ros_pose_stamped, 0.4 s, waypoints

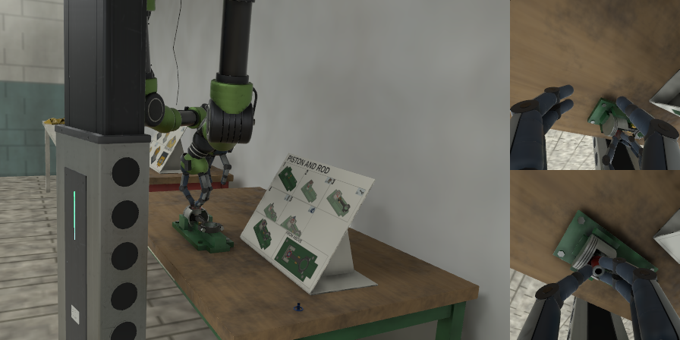R 258 153 99, 3 -7 -100, 42 -90 8, 7, tips 0 -11 145, 12 14 146, -12 13 146. L 415 260 134, -11 -15 -98, 11 -99 13, 62, tips 0 40 146, 12 -39 147, -12 -39 147. Base. Camera -572 -1014 451, 67 73 -17, 74 -67 6
right_pose: {position: {x: 0.2578, y: 0.1532, z: 0.0992}, orientation: {x: 0.976, y: 0.214, z: 0.009, w: 0.040}}
right_gripper: {position: 0.0072}
right_thumb: {thumb_x: 0.0000, thumb_y: -0.0108, thumb_z: 0.1452}
right_index: {index_x: 0.0115, index_y: 0.0142, index_z: 0.1463}
right_middle: {middle_x: -0.0115, middle_y: 0.0128, middle_z: 0.1461}
left_pose: {position: {x: 0.4154, y: 0.2598, z: 0.1343}, orientation: {x: 0.995, y: 0.049, z: -0.057, w: 0.070}}
left_gripper: {position: 0.0616}
left_thumb: {thumb_x: 0.0000, thumb_y: 0.0400, thumb_z: 0.1458}
left_index: {index_x: 0.0115, index_y: -0.0387, index_z: 0.1467}
left_middle: {middle_x: -0.0115, middle_y: -0.0388, middle_z: 0.1469}
base: {forward: 0.0000, left: 0.0000, turn_left: 0.000}

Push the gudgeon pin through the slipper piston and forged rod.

right_pose: {position: {x: 0.2581, y: 0.1536, z: 0.0983}, orientation: {x: 0.976, y: 0.214, z: 0.009, w: 0.040}}
right_gripper: {position: 0.0091}
right_thumb: {thumb_x: 0.0000, thumb_y: -0.0128, thumb_z: 0.1452}
right_index: {index_x: 0.0115, index_y: 0.0155, index_z: 0.1465}
right_middle: {middle_x: -0.0115, middle_y: 0.0140, middle_z: 0.1462}
left_pose: {position: {x: 0.4159, y: 0.2593, z: 0.1343}, orientation: {x: 0.995, y: 0.049, z: -0.058, w: 0.070}}
left_gripper: {position: 0.0622}
left_thumb: {thumb_x: 0.0000, thumb_y: 0.0399, thumb_z: 0.1459}
left_index: {index_x: 0.0115, index_y: -0.0391, index_z: 0.1468}
left_middle: {middle_x: -0.0115, middle_y: -0.0397, middle_z: 0.1469}
